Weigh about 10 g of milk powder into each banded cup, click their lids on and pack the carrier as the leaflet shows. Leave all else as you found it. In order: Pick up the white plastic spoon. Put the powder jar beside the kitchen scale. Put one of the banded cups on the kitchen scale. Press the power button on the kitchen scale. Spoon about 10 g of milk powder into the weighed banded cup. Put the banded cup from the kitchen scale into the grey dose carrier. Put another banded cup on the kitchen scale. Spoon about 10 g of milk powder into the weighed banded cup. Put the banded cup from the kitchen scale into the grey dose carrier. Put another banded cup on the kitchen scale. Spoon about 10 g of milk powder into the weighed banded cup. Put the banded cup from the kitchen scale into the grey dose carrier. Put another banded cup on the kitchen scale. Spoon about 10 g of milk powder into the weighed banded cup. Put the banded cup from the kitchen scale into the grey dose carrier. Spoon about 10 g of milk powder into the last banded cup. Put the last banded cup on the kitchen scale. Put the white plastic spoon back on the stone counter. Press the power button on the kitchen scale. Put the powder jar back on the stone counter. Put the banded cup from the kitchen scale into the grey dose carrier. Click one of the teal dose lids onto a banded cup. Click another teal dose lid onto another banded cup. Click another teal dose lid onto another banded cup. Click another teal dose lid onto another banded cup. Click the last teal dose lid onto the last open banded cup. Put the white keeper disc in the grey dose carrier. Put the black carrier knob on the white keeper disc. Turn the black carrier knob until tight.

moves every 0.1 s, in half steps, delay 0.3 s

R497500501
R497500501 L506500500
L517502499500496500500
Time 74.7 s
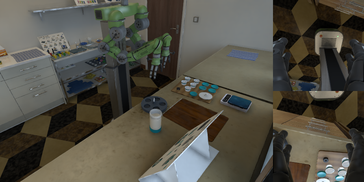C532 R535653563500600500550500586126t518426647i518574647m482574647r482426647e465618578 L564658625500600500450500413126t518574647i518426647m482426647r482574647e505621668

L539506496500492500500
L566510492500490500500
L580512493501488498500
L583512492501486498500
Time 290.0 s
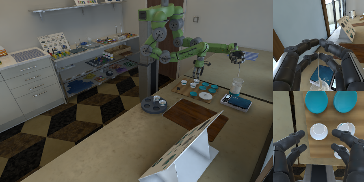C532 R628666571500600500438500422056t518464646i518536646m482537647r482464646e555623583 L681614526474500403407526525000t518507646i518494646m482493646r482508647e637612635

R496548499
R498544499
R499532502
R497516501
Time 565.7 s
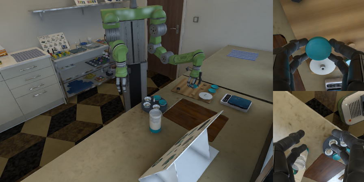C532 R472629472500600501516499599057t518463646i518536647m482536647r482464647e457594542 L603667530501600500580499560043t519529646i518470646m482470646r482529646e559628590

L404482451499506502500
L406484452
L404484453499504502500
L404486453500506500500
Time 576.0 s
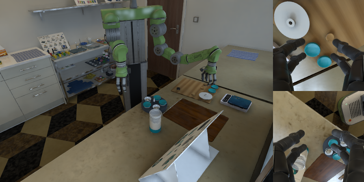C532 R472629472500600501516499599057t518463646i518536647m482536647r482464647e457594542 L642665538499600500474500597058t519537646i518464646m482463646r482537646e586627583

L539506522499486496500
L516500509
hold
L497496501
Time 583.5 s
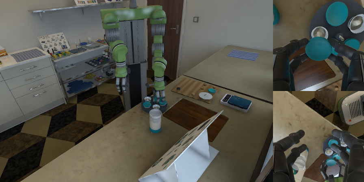C532 R472629472500600501516499599057t518463646i518536647m482536647r482464647e457594542 L530660479500600500482500598042t519529646i518471646m482471646r482529646e536623552

L503500505
L504500506
hold
Le500460506
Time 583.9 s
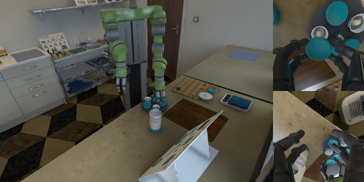C532 R472629472500600501516499599057t518463646i518536647m482536647r482464647e457594542 L530660479500600500482500598042t519529646i518471646m482471646r482529646e537624552

hold
Lt499491498i501514497m501514497r501484496
L499504504t499483495i501525492m501524492r501474491
L495518503t499474490i501537484m501537484r501462483
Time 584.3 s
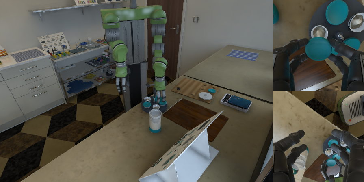C532 R472629472500600501516499599057t518463646i518536647m482536647r482464647e457594542 L531660480500600500482500598042t519529646i518471646m482471646r482529646e537624552

L489536503i501537484m501537484r501462483
L482554503i501537484m501537484r501462484
L482554503i501538484m501537484r501463484
L489540503i501538484m501537484r501463484
L495526503
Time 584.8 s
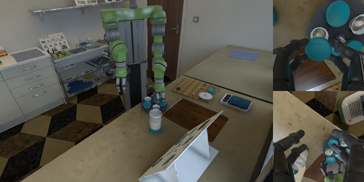C532 R472629472500600501516499599057t518463646i518536647m482536647r482464647e457594542 L529666480500600500482500598040t519528645i518472646m482472646r482528645e536628553

L499522504i501538484m501537484r501463484
L501520504498502499500i501538484m501537484r501463484
L501518503i501538483m501537484r501463484
L501518503
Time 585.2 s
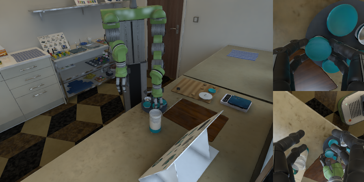C532 R472629472500600501516499599057t518463646i518536647m482536647r482464647e457594542 L526675479500600500482500598040t519528645i518472646m482472646r482528645e535631554

L501522504i501537484m501537484r501463484
L501524504
hold
L501516504
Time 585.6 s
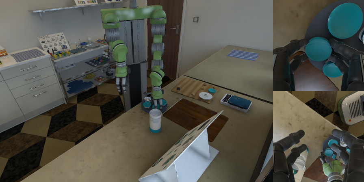C532 R472629472500600501516499599057t518463646i518536647m482536647r482464647e457594542 L526677479500600499483501599040t519528645i518472646m482472645r482528645e535631555

L501506504
L501492504
L501476504
L501464504
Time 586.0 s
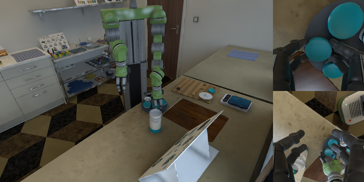C532 R472629472500600501516499599057t518463646i518536647m482536647r482464647e457594542 L526677480500600499483501599040t519528645i518472645m482472645r482528645e535631555

L501464504
L501476504
L501488504
hold
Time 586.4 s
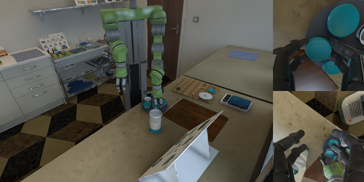C532 R472629471500600501516499599057t518463646i518536647m482536647r482464647e457594542 L526673479500600499483501599040t519528645i518472646m482472645r482528645e535630554

hold
hold
hold
hold
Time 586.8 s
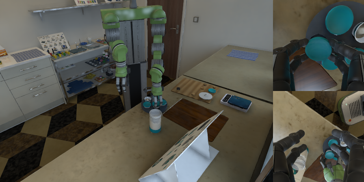C532 R472629472500600501516499599057t518463646i518536647m482536647r482464647e457594542 L526670480500600500483500599040t519528645i518472646m482472645r482528645e535629554

L501514503
L502528501502498501500
L502530501
L502524501499500502500t500481494i500529490m500529490r500471490
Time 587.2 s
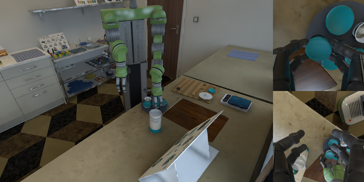C532 R472629472500600501516499599057t518463646i518536647m482536647r482464647e457594542 L526672480500600500483500599040t519528645i518472646m482472645r482528645e535630554

L501514503t500493499i500510498m500510498r500489498
L501502504t500501500i500499500m500499500r500500501
Lt499501500r500501500
Lt499501500i500499500m500499500
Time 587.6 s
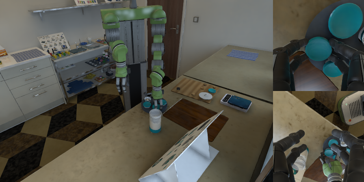C532 R472629472500600501516499599057t518463646i518536647m482536647r482464647e457594542 L526677479499600501482499598041t520529646i518472646m482472646r482529646e535631554

Lt500502500i500499500m500499500r500502500
Li500498500m500498500r500502500
Lt500502500
hold
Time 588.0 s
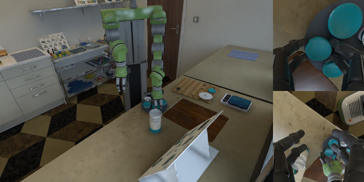C532 R472629472500600501516499599057t518463646i518536647m482536647r482464647e457594542 L526677479499600500482500598046t519531646i518469646m482469646r482531646e535631554

Li500499500m500499500
Li500498500m500499500r500501500
Lt500501500m500498500
Lt500501501m500498501r500502501
L501496503i500499501
L501484503r500501500
L505468504t499501500
L518450502500498500500
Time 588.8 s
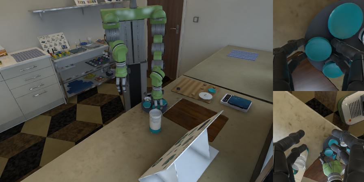C532 R472629472500600501516499599057t518463646i518536647m482536647r482464647e457594542 L526677479499600500482500598052t519534646i518466646m482466646r482534647e535631555

L539442503500494500500t500503500i500498500m500498500r500503500
L567458514500488500500
L589482530502486501500
L599494539503484499500r500501500
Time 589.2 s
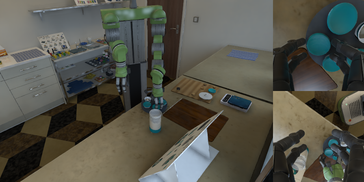C532 R472629472500600501516499599057t518463646i518536647m482536647r482464647e457594542 L529669479500600500481500598053t518535647i518465647m482465647r482534647e537628553

L599498546501484498500
L598500547500484500500
L596500547502484501500
L594498546503484499500
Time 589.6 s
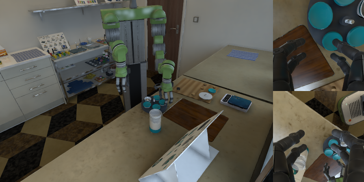C532 R472629472500600501516499599057t518463646i518536647m482536647r482464647e457594542 L548665485500600500471500596057t519537647i518464647m482464647r482537647e546630559

L594498546501486498500
L594498546501486498500
L596500549503484499500
L596500549503484499500
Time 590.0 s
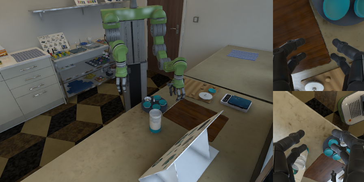C532 R472629472500600501516499599057t518463646i518536647m482536647r482464647e457594542 L572665496499600499459500591057t519537647i518464647m482464647r482537647e554631566

L594498546501484498500
L592498546501484498500
L594498546500484500500
L594498546500486500500
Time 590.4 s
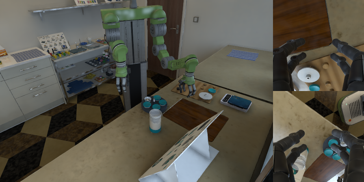C532 R472629472500600501516499599057t518463646i518536647m482536647r482464647e457594542 L590665504500600500449500586057t519537647i518464647m482464647r482537647e562631571

L594500546501484498500
L592502547501484498500
L592502547499484497500
L591502549499486497500
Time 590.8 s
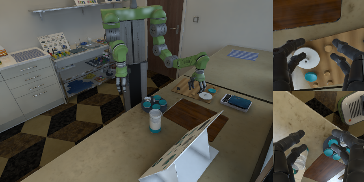C532 R472629472500600501516499599057t518463646i518536647m482536647r482464647e457594542 L611665514499600500440499580057t519537647i518464647m482464647r482537647e572630574

L591504549501486498500
L587506548501484498500
L580506546501484498500
L560504535499490497500
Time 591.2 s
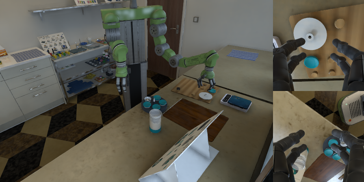C532 R472629472500600501516499599057t518463646i518536647m482536647r482464647e457594542 L632666524499600500431500572057t519537647i518464647m482464647r482537647e582629576

L537502523499494497500
L515498511
L501496504
Le495464503
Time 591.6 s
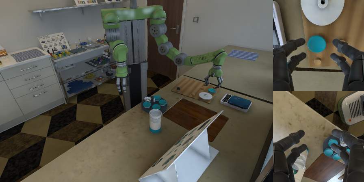C532 R472629472500600501516499599057t518463646i518536647m482536647r482464647e457594542 L648668532500600500424500565057t519537647i518464647m482464647r482537647e590628578

hold
hold
hold
hold
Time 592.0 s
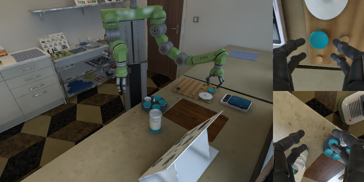C532 R472629472500600501516499599057t518463646i518536647m482536647r482464647e457594542 L649668533500600500424500565057t519537647i518464647m482464647r482537647e590628578

L494496500
hold
hold
hold
L497514503500506500500
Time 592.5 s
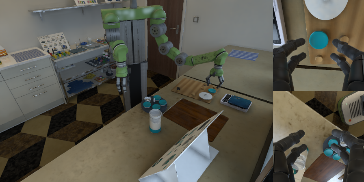C532 R472629472500600501516499599057t518463646i518536647m482536647r482464647e457594542 L648668532500600500424500565057t519537647i518464647m482464647r482537647e589628578

L497530503500514500500
L497542503500518500500
L497548501500518500500
L497544501
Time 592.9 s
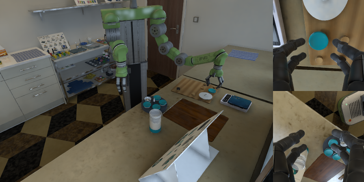C532 R472629472500600501516499599057t518463646i518536647m482536647r482464647e457594542 L648672533500600500427500568057t519537647i518464647m482464647r482537647e589629578

L497530501500504500500
L497516503
hold
hold
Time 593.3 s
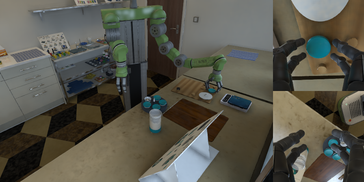C532 R472629472500600501516499599057t518463646i518536647m482536647r482464647e457594542 L648681533500600501433499574057t519537647i518464647m482463647r482537647e588632579

Lt500497500i500503500m500503500r500497500
Lt500492500i500509500m500508500r500492500
Lt500488500i500512500m500512500r500488500
Lt500492500i500507500m500508500r500492500
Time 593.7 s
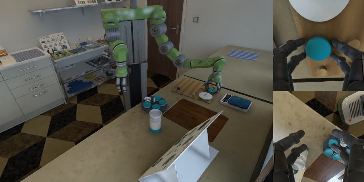C532 R472629472500600501516499599057t518463646i518536647m482536647r482464647e457594542 L648682533500600500433500575056t519536647i518464647m482464647r482537647e588632579

Lt500497499i500505499m500506499r500495499
Lt500493497i500512496m500512496r500489496
L497496501t500489496i500518494m500518494r500483495
L497490501i500516495m500516495
L497480501i500515496
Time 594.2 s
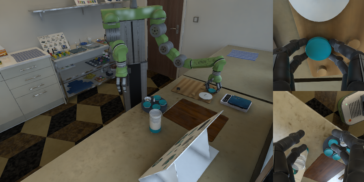C532 R472629472500600501516499599057t518463646i518536647m482536647r482464647e457594542 L648682533500600500433500575043t519530646i518471646m482470647r482531646e588632579

L497468501
L497460501
L497464501
L497474501
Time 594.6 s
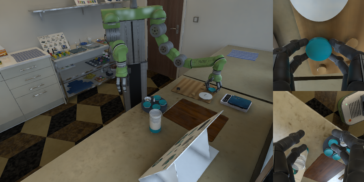C532 R472629472500600501516499599057t518463646i518536647m482536647r482464647e457594542 L648678533500600500433500575042t519529646i518472646m482471646r482531646e588631579

L497486501
hold
hold
L482496498500508500500
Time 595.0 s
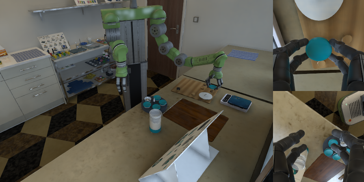C532 R472629472500600501516499599057t518463646i518536647m482536647r482464647e457594542 L648673533500600500433500575042t519529646i518472646m482471646r482531646e589630578

L462492494500520500500
L434490489500536500500
L413486484500550500500
L399486479500556500500
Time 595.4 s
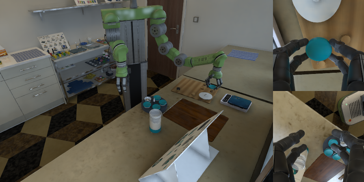C532 R472629472500600501516499599057t518463646i518536647m482536647r482464647e457594542 L645672532500600500439500579042t519529646i518472646m482471646r482531646e587631578

L396486478500558500500
L393488479501560503500
L396486478501560503500
L396486478501560503500
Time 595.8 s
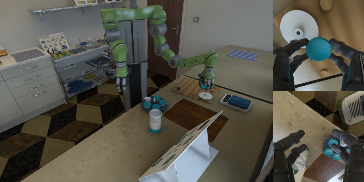C532 R472629472500600501516499599057t518463646i518536647m482536647r482464647e457594542 L625670527501600500474501597042t519529646i518472646m482471646r482531646e574634580

L396486478501560503500
L396486478499562502500
L393488479499562502500
L395488480501564503500
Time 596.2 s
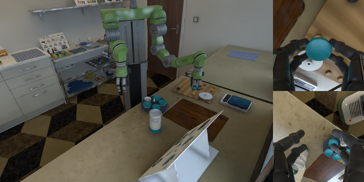C532 R472629472500600501516499599057t518463646i518536647m482536647r482464647e457594542 L602667523501600500519500598042t519529646i518472646m482471646r482531646e562632583

L397488480502566501500
L403488482500568500500
L406490484499570502500
L408490484501570503500
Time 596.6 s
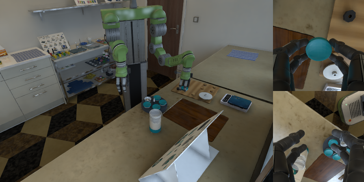C532 R472629472500600501516499599057t518463646i518536647m482536647r482464647e457594542 L580664518501600500563500578042t519529646i518472646m482471646r482531646e553630585

L408492484501570503500
L404492483499570502500
L401492482499568502500
L397492480499566502500
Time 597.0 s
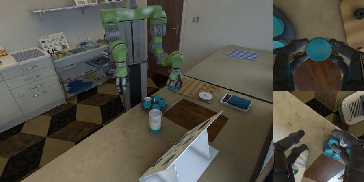C532 R472629472500600501516499599057t518463646i518536647m482536647r482464647e457594542 L559662514500600500594500535042t519529646i518472646m482471646r482531646e547627586

L398492479499566502500
L398492479499566502500
L398492479499566502500
L399492479497564501500
